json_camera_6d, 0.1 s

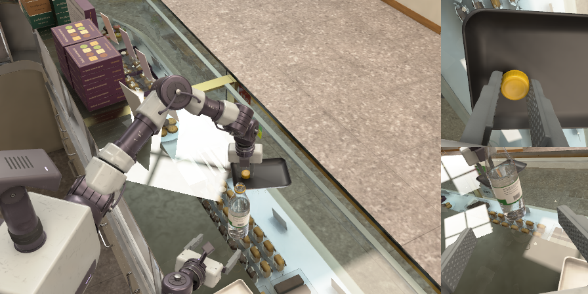R -7 271 1316, 42 -29 86, 89 31 -33, 104. L 88 100 1681, 6 71 71, 99 4 -12, 30. Camera 1224, 0 -73 -68
{"right": {"position": [-0.007, 0.271, 1.316], "rotation": [0.168, -0.908, -0.384, 0.893, 0.305, -0.332], "gripper": 0.104}, "left": {"position": [0.088, 0.100, 1.681], "rotation": [0.108, -0.708, 0.698, 0.993, 0.038, -0.115], "gripper": 0.030}}

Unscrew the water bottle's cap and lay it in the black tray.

{"right": {"position": [-0.007, 0.271, 1.316], "rotation": [0.168, -0.908, -0.384, 0.892, 0.305, -0.332], "gripper": 0.104}, "left": {"position": [0.088, 0.103, 1.684], "rotation": [0.108, -0.708, 0.698, 0.993, 0.037, -0.116], "gripper": 0.018}}
